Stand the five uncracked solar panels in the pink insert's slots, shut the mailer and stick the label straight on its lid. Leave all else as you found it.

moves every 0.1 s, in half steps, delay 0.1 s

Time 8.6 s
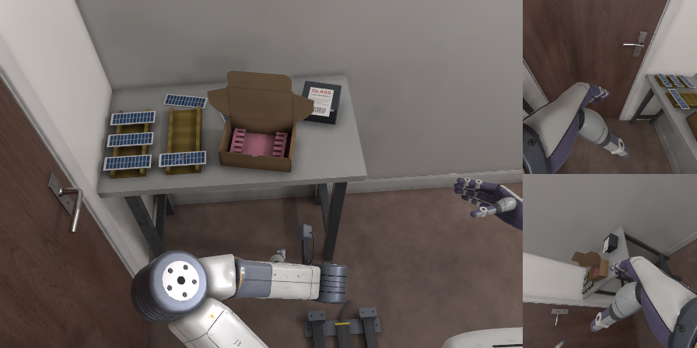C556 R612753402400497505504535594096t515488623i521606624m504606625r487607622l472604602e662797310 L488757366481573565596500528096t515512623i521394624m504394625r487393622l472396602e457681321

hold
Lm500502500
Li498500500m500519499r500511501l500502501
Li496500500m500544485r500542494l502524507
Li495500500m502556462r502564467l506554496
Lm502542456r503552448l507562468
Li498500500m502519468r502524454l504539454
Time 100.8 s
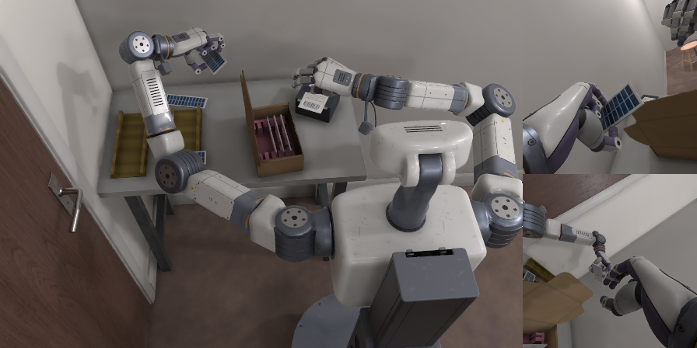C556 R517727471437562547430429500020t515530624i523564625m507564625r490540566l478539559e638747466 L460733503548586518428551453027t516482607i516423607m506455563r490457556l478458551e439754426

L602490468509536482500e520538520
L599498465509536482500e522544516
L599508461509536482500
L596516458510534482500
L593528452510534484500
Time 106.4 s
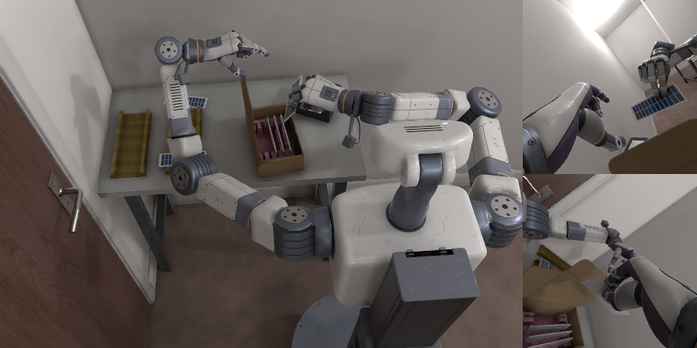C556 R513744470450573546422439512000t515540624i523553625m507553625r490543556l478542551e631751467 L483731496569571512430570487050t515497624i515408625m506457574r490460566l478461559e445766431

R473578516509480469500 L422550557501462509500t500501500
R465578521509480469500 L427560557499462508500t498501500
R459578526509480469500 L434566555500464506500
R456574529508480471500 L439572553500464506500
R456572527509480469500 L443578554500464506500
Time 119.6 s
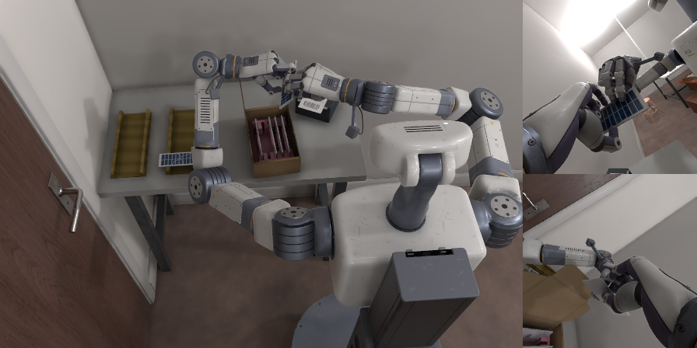C556 R511734473439564547429430502007t515537624i524559626m506559625r490540565l478539559e632752467 L509739482574567494434575505027t516482607i517423608m506455563r489457556l478458551e454781432

Rt500503500i500494500m500495500e504492499
Rt500505500i500494500m500494500
R500498500t500505500i500494500
Rt500501500i500497499
Rt501510496i498494497m500496497r500500499l501500499
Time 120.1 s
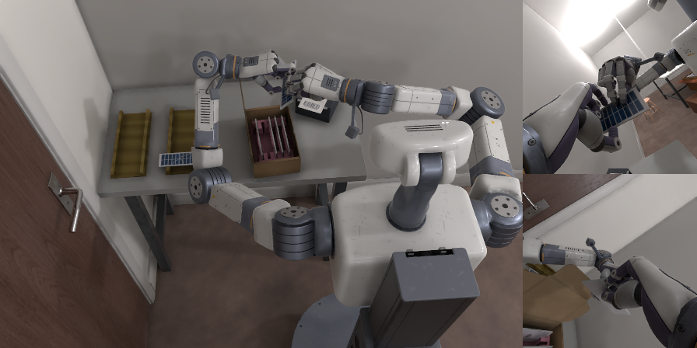C556 R511734473439564547429430502001t515538625i524554627m506554626r490540566l478539559e633751467 L509739482574567494434575505027t515482607i517423608m506455563r489457556l478458551e454781432

Rt502518492i497490495m500493495r500500497l501500497
Rt503526488i498491495m499491494
Rm499493496r500500497
Rr500500497l500500498 Lt500494499i501507498
Rt503522491i497490495l501500498 Lt499500500i500501500
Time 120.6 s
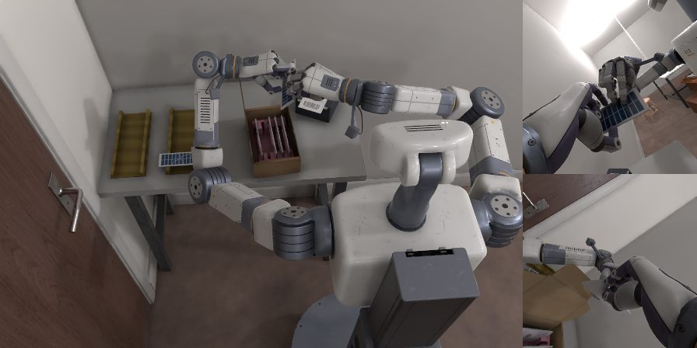C556 R511734473439564547429430502000t515540624i525553626m506553624r490540562l479539556e633751467 L509738482574567494434575505027t516482608i517423608m506455563r489457556l478458551e454781432

Ri496489495m500492496r500500497l501501498 Lt499502500i500498500
Rr500500497l500501498 Lt499505503i499495504
Lt499507505i499493506m500501503r500501502l500501501
Rr500501497l500500498 Lt500505505i499496505m500500506r501503503l501502505
Lt500502502m500500506r500501505l500501503
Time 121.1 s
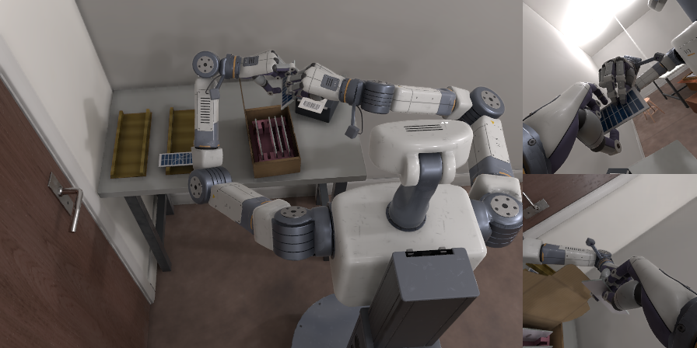C556 R511734473439564547429430502000t515540624i524553625m506553625r490540558l479540553e633751467 L509739482574567494434575505037t514488612i515417613m506456566r490458558l478459552e454781432

Rl500501498 Lm500500506r500501503l501502506
Lm500501505r500500502
Rr499501499 Lm500501504r500499504
L495496502m500500503r500499504l500500502
L487488506
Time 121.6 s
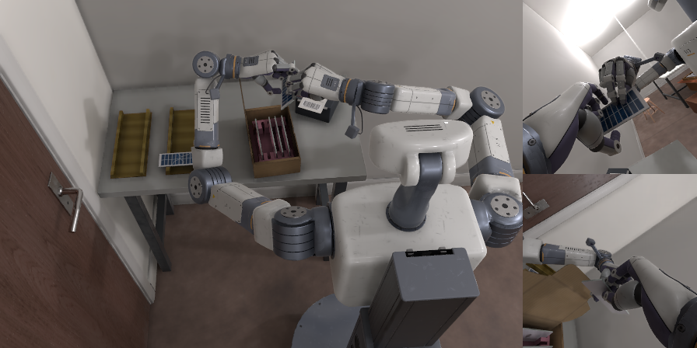C556 R511734473439564547429430502000t515540624i524553625m506553625r490542556l478541551e633751467 L508738482574567494434575505036t515488612i515418614m506457573r490458563l479461558e454781432

R503504499r500502499 L473476510501498503500r500500502l500500501
R510510495 L458464511503496503500r500501501
R517522493500498494500 L446458498508490507500t501505508i500492511
R522538493502496484500 L438460478513482511500t496512512i500491512r500501501
R517554495505492474500 L438472453517476519500t500510510
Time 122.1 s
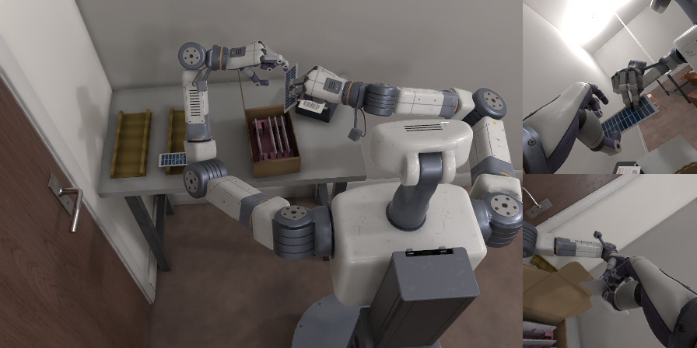C556 R514739472442567546425434501000t515540624i524553625m506553625r490543556l478541551e636751467 L497730482571570503430571504046t515493620i515410623m506456574r490459565l478461559e449773432

R503566499505490468500 L443490433515474522500t501507504i500496502
R485574507506488466500 L447508422513478528500t504503501e433490413
R466578513504488465500 L452524415508482532500
R451580519504488463500 L455534412502484535500t500501500
R441576522506490464500 L457540413498488535500
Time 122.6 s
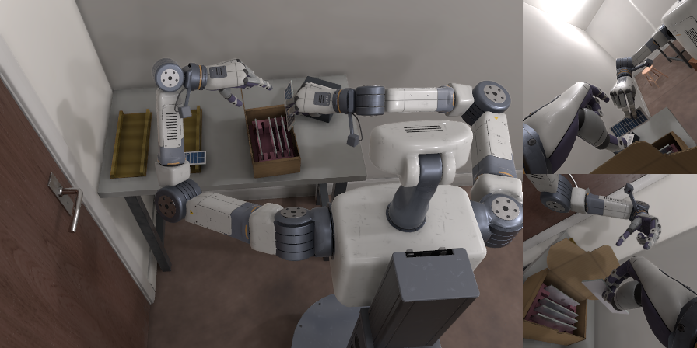C556 R511756474457578545411456491000t515540624i524553625m506553625r490543556l478541551e635745467 L484732465551583522415553497055t517501624i515406625m506456574r490460566l478461559e436771415

R438574525506490464500 L454542416496490537500
R436572524506488466500 L450544421493492538500t499500500e470484406
R443560522504490470500 L446542426491492537500e474476406
R458542517504492476500 L444540431491494537500e481476417
R475524510503496484500 L449532441490496535500e488484438
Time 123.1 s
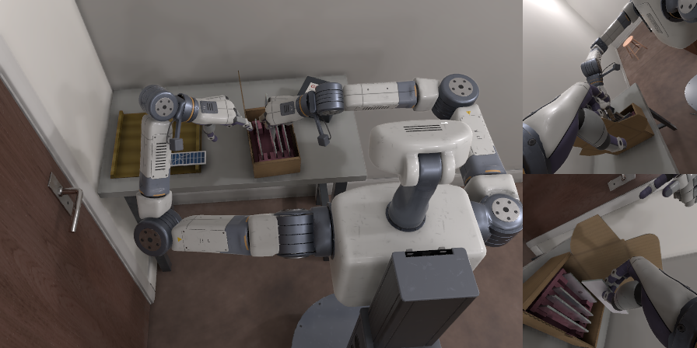C556 R496774480477586545403485481000t515540624i524553625m506553625r490543556l478541551e614739468 L470743445520596521403523487055t515501624i515406625m506456574r490460566l478461559e427767390

L458524456491496526500e494490462
L475514476494498517500e497494478
L489506490
R500500500
hold
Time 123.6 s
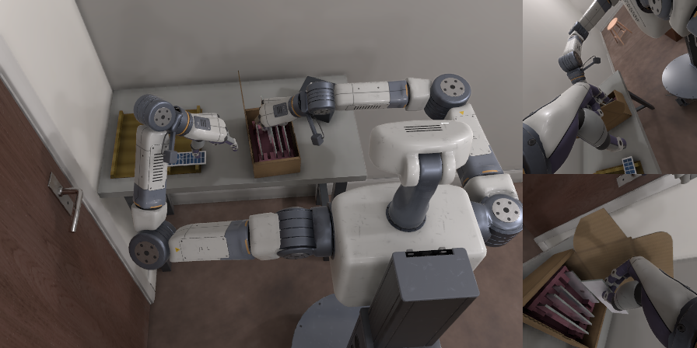C556 R494776481481587546403489479000t515540624i524553625m506553625r490543556l478541551e609738467 L462748436503599516401505484055t515501624i515406625m506456574r490460566l478461559e426765381

hold
R500506500
R499512497
R499518497502502501500
R497518497
R497518497503502499500i498490496m499493496
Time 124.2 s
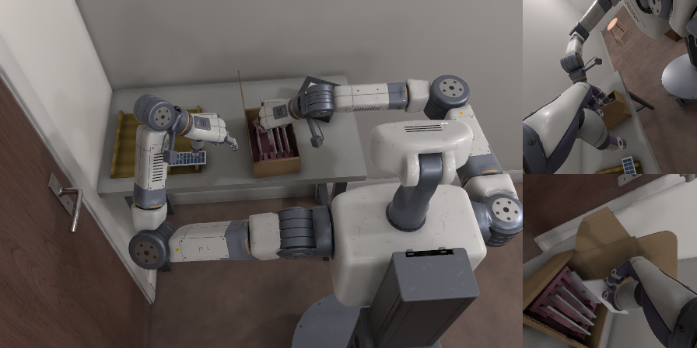C556 R494779481481586546403489480000t515540624i524553625m506553625r490543556l478541551e608740467 L462748436503599516401505484055t515501624i515406625m506456574r490460566l478461559e426765381

R499518497
R499518497
R499518497502502501500
R499518497
R499518497503502499500
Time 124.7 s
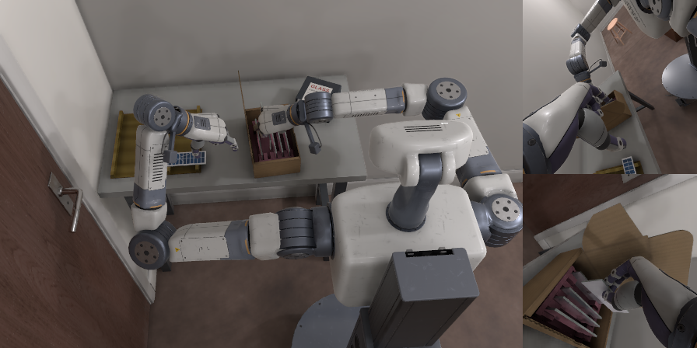C556 R494783480482586548402490481000t515540624i525553626m506554625r490543556l478541551e608742467 L462748436503599516401505484055t515501624i515406625m506456574r490460566l478461559e426765381

R499518497
R498518495502502501500
R498518495502502501500
R499518497e498500499
R499516497503500499500e498500499
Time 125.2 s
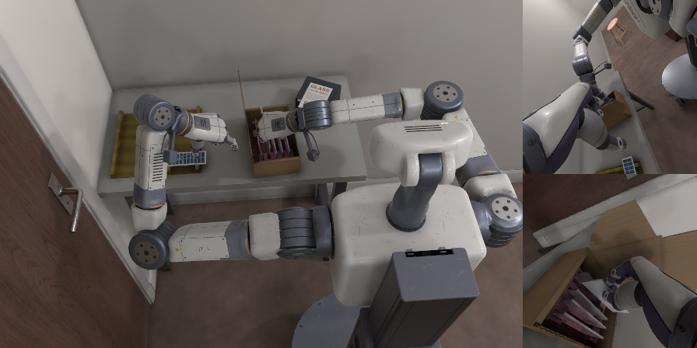C556 R493788479483585550402490483000t515540624i525553626m506554625r490543556l478541551e607745467 L462748436503599516401505484055t515501624i515406625m506456574r490460566l478461559e426765381

R499516497503502499500
R499516497
R500516500e500526500 Le502500501
R501510498e500530500
R500508494e504530499
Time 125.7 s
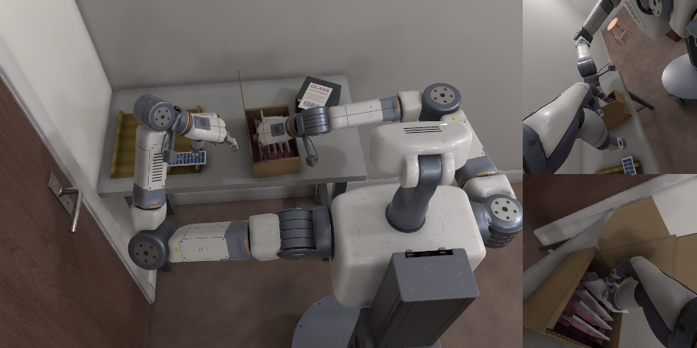C556 R493793479484585551402491483000t515540624i525553626m506554625r490543556l478541551e606749467 L462748436503599516401505484055t515501624i515406625m506456574r490460566l478461559e426765381

R500506494498500499500
R499504497496500501500
R499504502492500499500 L500502500
R501504504490500499500
R499504504490500499500
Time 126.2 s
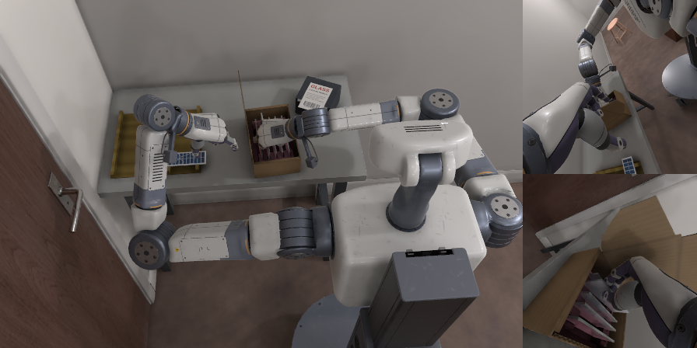C556 R493794478484586548402491484000t515540624i525553626m506554625r490543556l478541551e606751467 L462748436503599516401505484055t515501624i515406625m506456574r490460566l478461559e426765381

R499506504492500499500
R499510504
R501514503
R499516502
R499512502
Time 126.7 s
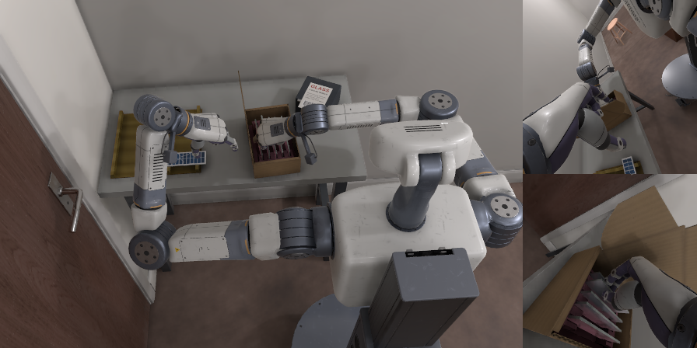C556 R493797479485589543402491484000t515540624i525553626m506554625r490543556l478541551e606753467 L462748436503599516401505484055t515501624i515406625m506456574r490460566l478461559e426765381

R499506502
R500502500
hold
Ri496489495m500492497
hold
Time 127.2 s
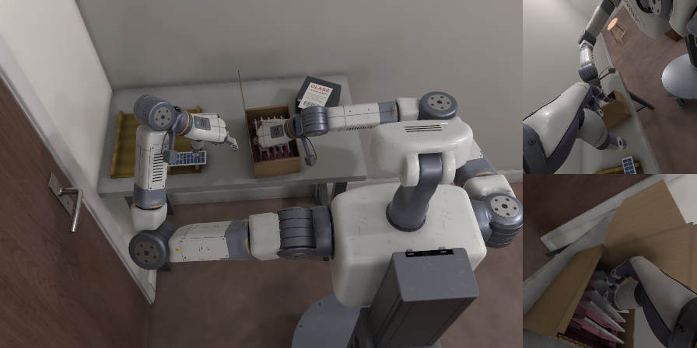C556 R493798479485589543402491484000t515540624i525553626m506554625r490543556l478541551e606754467 L462748436503599516401505484055t515501624i515406625m506456574r490460566l478461559e426765381

Li500499500m500500501
Lt500503500i502496500m499499511r500500503l501501501
Lt500507500i504492500m498491532r499499525l501502515
Lt500510499i505493500m498463547r497473551l499490538
Lt500508499i504493499m498441538r495445551l494459547
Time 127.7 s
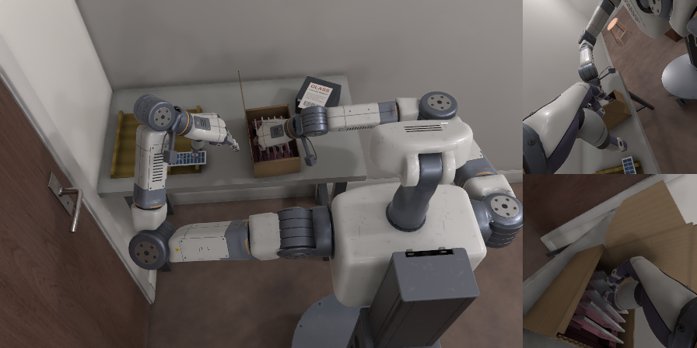C556 R493798479485589543402491484000t515540624i523553625m506554625r490543556l478541551e606754467 L462748436503599516401505484065t515506624i518399625m505454596r490462581l480464568e426765381

Lm499447519r498436530l491439530
Lr500457506l494448507
Lm500489500r502483498l499473495
Lm501497500r501494498l501489495
Rt502510496i499494498m500496498 Lt500489501i500512501m501511499r500510499l501511503
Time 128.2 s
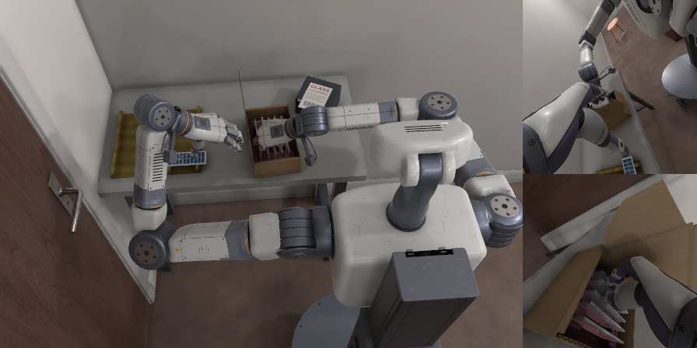C556 R493798479485589543402491484000t515540624i523553625m506554625r490543556l478541551e606754467 L462748436503599516401505484096t515512623i521395624m503394626r488396622l472401605e426765381

Rt500501500i500499500m500499500 Lt500484501m500512499r500512500l500509504
Rt500498500i500502500m500502500 Li500513501m500511500r500512500l500511504
Rt500496500i500504500m500504500 Lt500489500i500511500m500512500r500512500l500511500
Lt500487500i500511500m500512500r500512500
Rm500503500 Lt500486500i500509500m500512500r500512500l500510500
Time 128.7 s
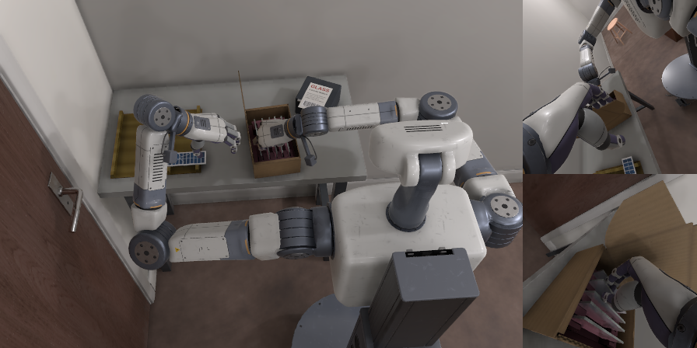C556 R493798479485589543402491484003t515538624i523555625m507557625r490543556l478541551e606754467 L462748436503599516401505484063t515492624i521415626m504413625r488414621l473420609e426765381

Ri500503500 Lt500488500i500510500m500512500r500512500
Rt500497500i500504500m500502500 Lt500490500i500511500m500512500r500512500l500505500
Lt500496500m500508500r500504500l500499500
Ri500505501 Lt500495499i500503499m500501499r500504500l500502500
Rt500496501 Lt500498500i500504500m500504500r500503500l500503500
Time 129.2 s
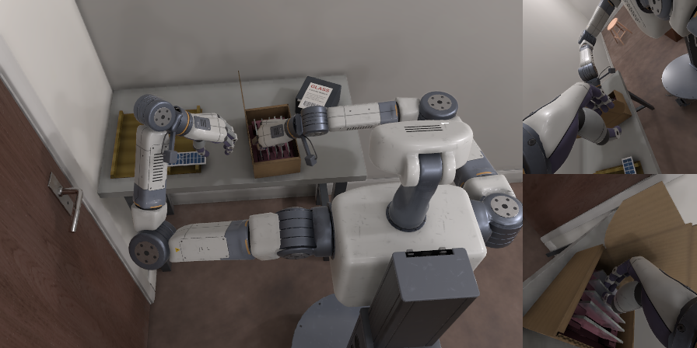C556 R493798479485589543402491484005t515538623i522556624m507559625r490543556l478541551e606754467 L462748436503599516401505484036t515478624i521428626m504427625r488427622l473424610e426765381

Rt500495502i502505502m500501501r500497510l501498508 Lt500497500i500504500m500501500r500503500
Rt501500500i501502500m500499499 Lt501491498i500508499m500504500
Rt501505499i501499500m500496499r500498506l500499505 Lt500498500i500502500m500501500
Rt500497501i501503501m499500500r500500502l500500502 Lt501491498i500505499m500503499
Rm500501501r500500502l500500501 Lt499504501i500497500m500501500
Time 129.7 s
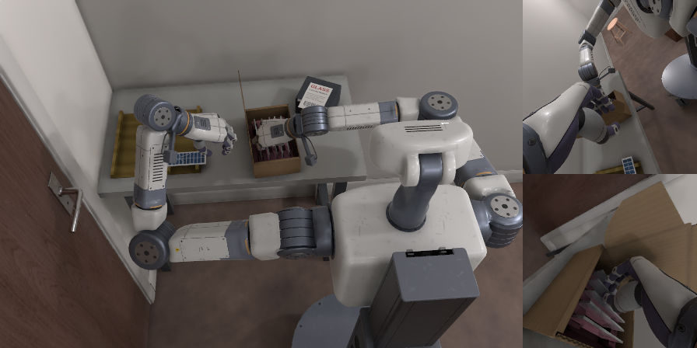C556 R493798479484589543402491484002t516539623i523556624m507557624r490540564l479539558e606754467 L462748436503599516401505484026t515472623i521433625m504430625r488430622l473428609e426765381

R500500500i502504501r500500502
R500496500i502504501
R500484500t500496501i502505501 L502500501501500498500
R500472500i501504501 L506500502501500496500
R501456503498500499500i500502500 L514502503502504488500e501506492
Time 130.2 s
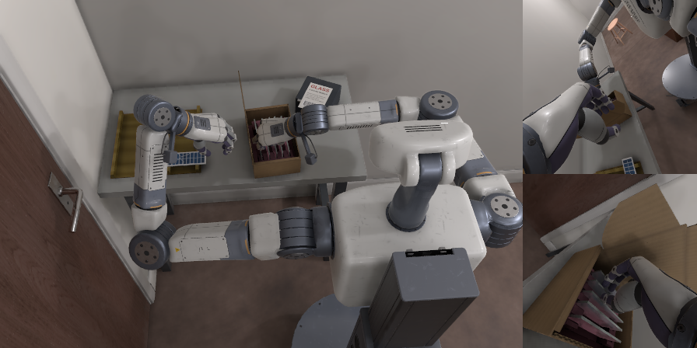C556 R493795479485589543402491484011t515534624i525561626m506559625r490540566l479539559e606752467 L462748437504599517401507484030t515475624i521431625m504431625r488430622l473428609e426766381

R506442506496504501500t500501500i499499500 L525504507504508476500e505518493
R516438516492510506500t500489500i499510500m500512500 L531504507505510468500e509534499
R529446527486518510500t500477500i499521500m500524500 L535504508506512464500
R540460537480524514500t500477500i499521500m500524500 L535506510506514464500
R545468541478526515500i500514500 L531506509506514464500
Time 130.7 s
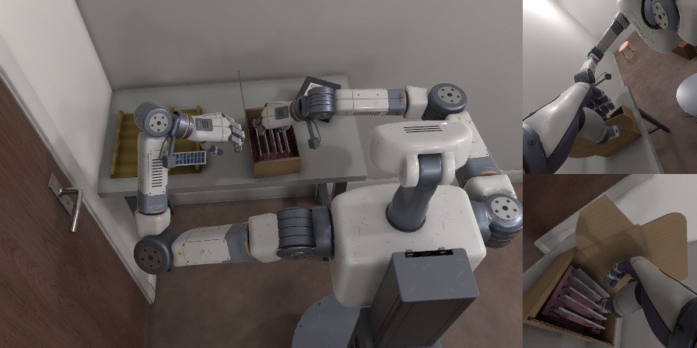C556 R497782483484591538401485494040t515520625i524575626m507575626r490540566l479539559e609747467 L470749438528594519405530493030t515475624i521431625m504431625r488430622l473428609e427772381

R547476542476528515500e552504504 L527504507506514466500
R547478542476528515500 L525504507506516466500
R548480545478528515500 L528504510506520470500
R548482545478526514500i500501499 L536504513508522477500
R549484547478526514500 L546504519506522494500
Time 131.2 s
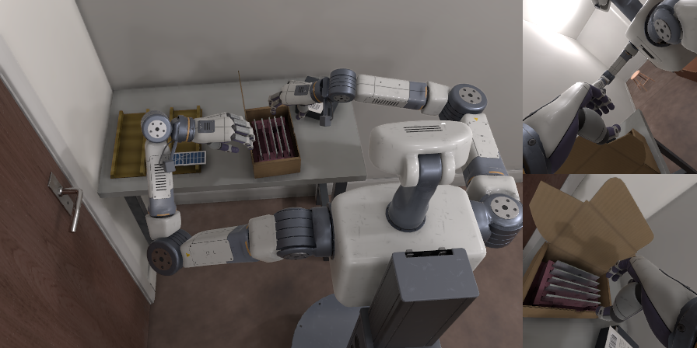C556 R510775494478595521407473525060t515510625i524584626m507585625r490540566l479539559e624750468 L480750441558579517419557511030t515475624i521431625m504431625r488430622l473428609e433785386

R551482548478526515500 L560502523504518512500e484456526
R553484548478528515500 L568502524503514529500
R554484547478528515500 L572506524502508535500
R553484548478528515500 L574508526504504537500e493444561
R555484549478526514500 L577508527503502539500e515466595
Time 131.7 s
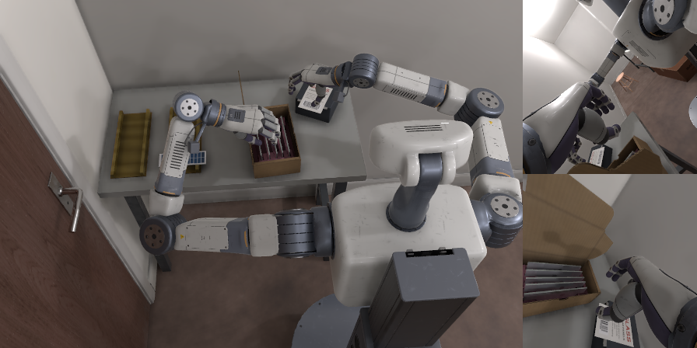C556 R523771506468594508421469552060t515509625i524584625m507585625r490540566l479539559e635753467 L496751447541590513410538522030t515475624i521431625m504431625r488430622l473428609e429770396

R556486552478526514500 L581508529501502539500e529478610
R558486552478528515500 L585510530502500537500
R558486552478528515500 L578510526503500533500
R557484554478528515500e531498492 L561506520503500527500
R559484555476526515500e528492493 L538504511500500517500
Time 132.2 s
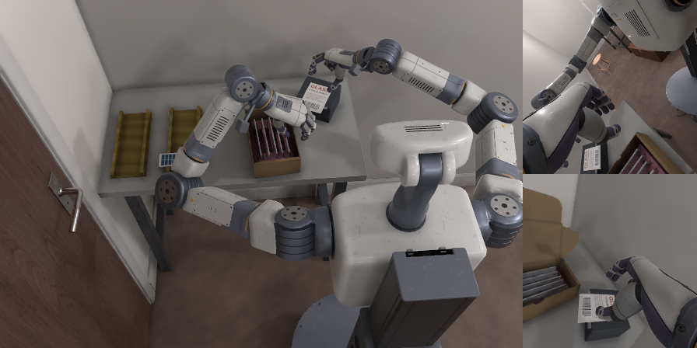C556 R536767518458591499438472574060t515510625i524585625m507585625r490540566l479539559e642754465 L513754453513598514403510524030t515475624i521431625m504431625r488430622l473428609e437766419

R561482556478526514500e526496492 L517502506
R564482559478528514500e522502493
R565482561478528515500e519496494
R561486556481524512500e515498495
R549488543486518510500e510496497
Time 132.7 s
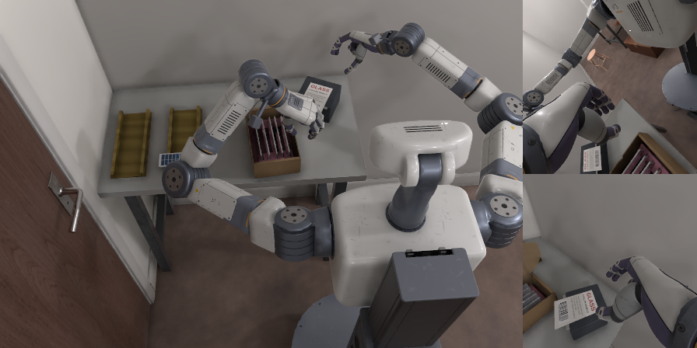C556 R554762534444583493463483592060t515510625i524585625m507585625r490540566l479539559e649753463 L517754454508599513403505523030t515475624i521431625m504431625r488430622l473428609e441764426

R529494527490512505500
R512496513495506502500
hold
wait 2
B500500501
B500500509
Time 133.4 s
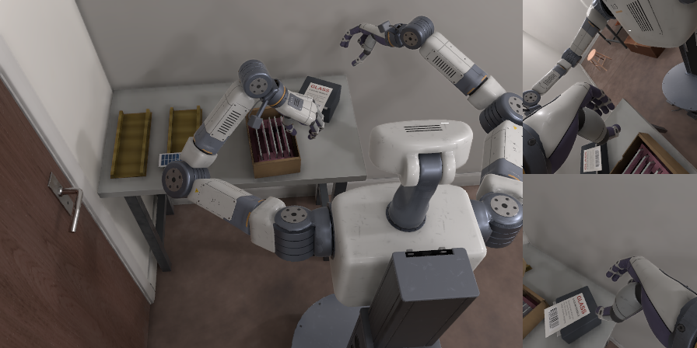C556 R558761537442581492469487594060t515510625i524585625m507585625r490540566l479539559e650752463 L517754454509599513403505523030t515475624i521431625m504431625r488430622l473428609e441764426

R500500500 B500500524
B500500541
L496500499 B500500554
B500500564
B500500569
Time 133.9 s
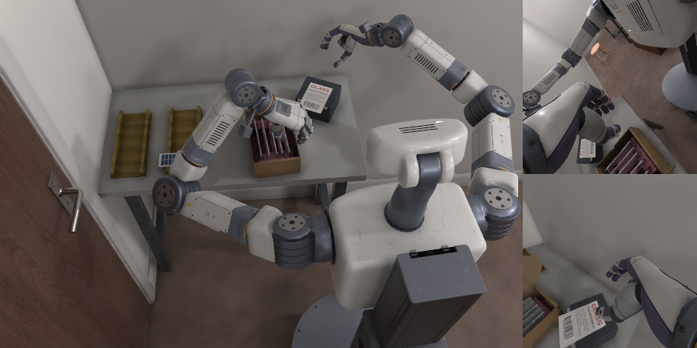C556 R539761536443581486459487590060t515510625i524585625m507585625r490540566l479539559e638753471 L507754449507599514401505513030t515475624i521431625m504431625r488430622l473428609e435764412

B500500570
B500500566
B500500557
B500500544
B500500528
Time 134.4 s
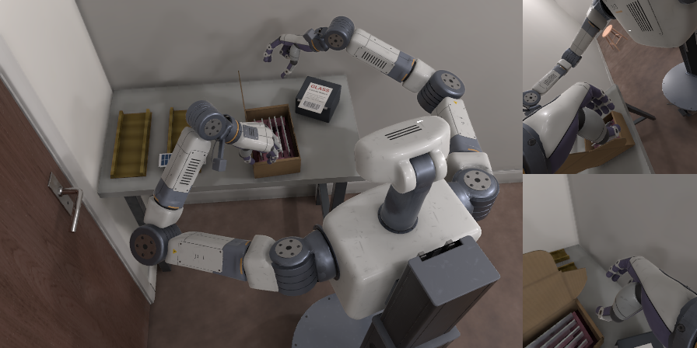C556 R495761523449581472437487576060t515510625i524585625m507585625r490540566l479539559e606752487 L487754430503599516401505487030t515475624i521431625m504431625r488430622l473428609e426764375

hold
hold
R498500499 L502502505 B500500500
R474500489 L498508523
R450500478 L495514543
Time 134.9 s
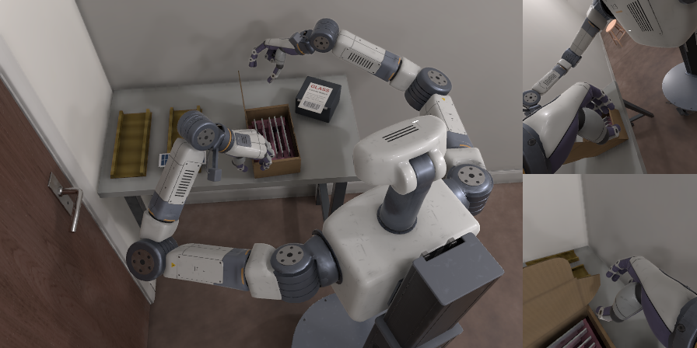C556 R490761520449581470435487574060t515510625i524585625m507585625r490540566l479539559e602752488 L485755429502599516401505484030t515475624i521431625m504431625r488430622l473428609e427764373

R442500477 L495522562
R457502485501502503500 L494526570
R477502492 L498520559
R493502495500500500500 L499512540
L500506519502500501500
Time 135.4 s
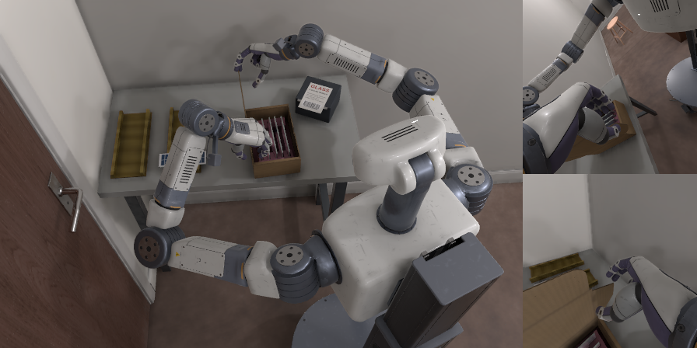C556 R479762516448580471435486575060t515510625i524585625m507585625r490540566l479539559e595752487 L484760443503599515401505484030t515475624i521431625m504431625r488430622l473428609e430766383

hold
hold
L500500500
hold
R496506499 L499508504t500496500i500503500m500504500r500505500l500505500
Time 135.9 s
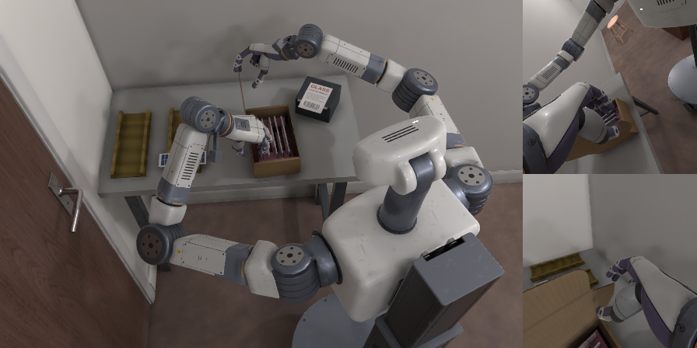C556 R479762516449581470435486574060t515510625i524585625m507585625r490540566l479539559e595752487 L483760445503599516401505484030t515475624i521431625m504431625r488430622l473428609e430767383

R487520493 L499522508499502502500
R481534489 L498534512t500496500i500503500m500504500
R478540486502502501500 L497542514501502503500t500501500i500499500m500499500
R479536486501506503500 L497540514501500503500t501495499i500502500m500501500r500504500l500504500
R484530486500510500500e496506499 L500532511t500497500i500503500m500504500r500505500l500505500
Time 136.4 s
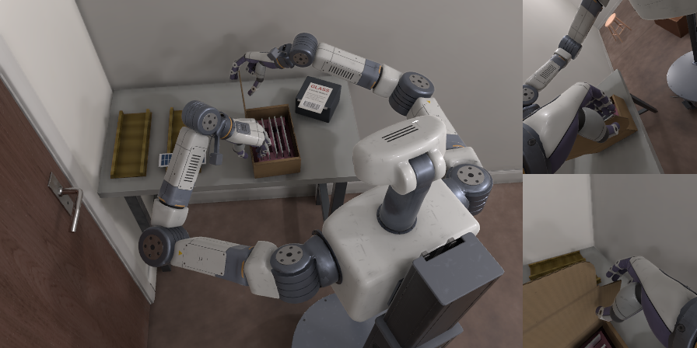C556 R475768514448581471435485575060t515510625i524585625m507585625r490540566l479539559e593755486 L483768447501599516401504485024t515472624i521433625m504434625r488435622l473433609e431770382

R489520490500512500500 L499520508r500505500l500505500
R494510494500514500500 L501512504t500498500i500503500m500504500r500505500l500506500
R497506497500514500500 Lt500497500i500503500m500505500r500505500l500506500
R501502496500514500500 L502502501500496500500i500503500r500505500l500506500
R503500497500516500500 L506500502499488502500t500497500i500504500m500505500r500505500l500506500
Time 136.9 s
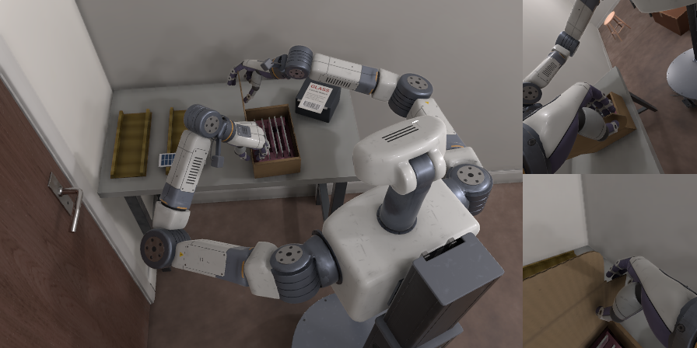C556 R473772512445581478445486583060t515510625i524585625m507585625r490540566l479539559e593756486 L483772449501599516401503484012t515467624i520438625m504442625r488444622l472443610e431772382

R506498500500520500500 L511500504499476502500t500497500m500505500r500505500
R508498501500526500500 L515498505499468502500t500497500i501504500m500505500r500504500
R511500500500528500500t501500500 L517500506500466500500t500501500i501504500m500505500
R511500498500528500500 L516500508500464500500i500504500m500504500r500501500
R511500498500528500500m499499500e500496500 L518500510499464502500i500504500
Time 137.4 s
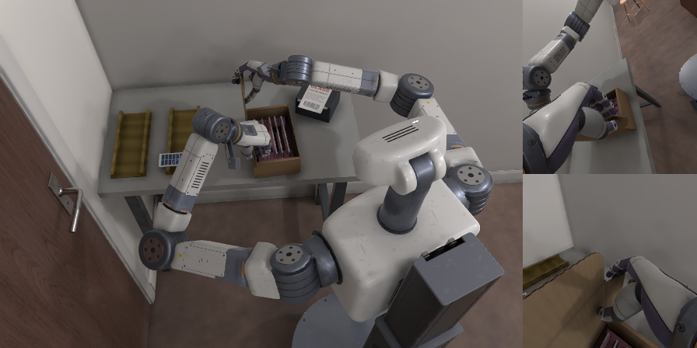C556 R475772512442581490464486592061t513509624i524585625m507585625r490540566l479539559e593756486 L486772450495599515409502459006t515468625i521444625m504449625r488448622l472447610e431771380

R510500497500530500500t503500500e492494499 L518500510499462502500i500504500
R510500495500532500500e488496498 L517500512499462502500i500504500
R511500493499532502500t503504500i500498500m500498500e486500497 L514500514500462500500t500491498i500502499m500501499r500502499l500501499
R509500493499532502500t503508500i500495500m500496499r500500498l500500498 L514500514502464501500t501482495i499505497m500503498l500502499
R509500493499532502500t503511499i499494500m500494499r500500497l501500497 L514500514501464503500t502474491i499508496m500505497r500503498
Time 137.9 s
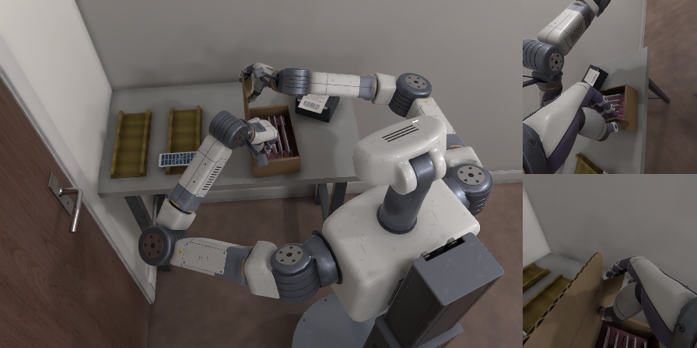C556 R478772512440580504488486598058t513511624i524584625m506584625r490540566l479539559e592755486 L490772453490599512426500433004t516469625i521449625m504450625r487448622l473447609e431769382

R510500491497530501500t503507500i500497500m500496499 L514500515499462502500m500506497r501504498l500501500
R513500492497528501500t503510499i499496500m500495499r500500497l501501498 L512500515500462500500i500507497m501508496l501501500
R513500492497524501500t502514498i500493500m499493499r500500497l500500498 L511500517501462503500l500501500
R515500495497518503500t502514497m499493499l500500498 L511500517501462503500t501481493
R515500495494512504500t501515496i500488498m499488498r500500497l500500498 L511500517501462503500
